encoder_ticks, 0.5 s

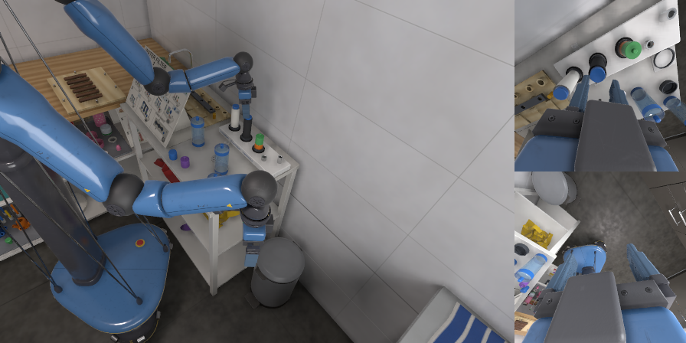R joints 9 30 84 0 -115 -9, 592 -300 240, 0 0 -100, 0 -100 0, 94. L joints 17 26 80 2 -99 -17, 596 365 179, 13 0 -99, -1 -100 0, 39. Torso joints 815. Base. Camera 523 -698 931, 10 69 -72, 99 -4 11
2154,2392,3009,2048,742,1942,94,2242,2345,2956,2074,924,1851,39,815,0,0,2048

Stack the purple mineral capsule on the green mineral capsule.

2154,2392,3009,2048,743,1942,94,2188,2161,3171,2062,858,1869,51,815,0,0,2048
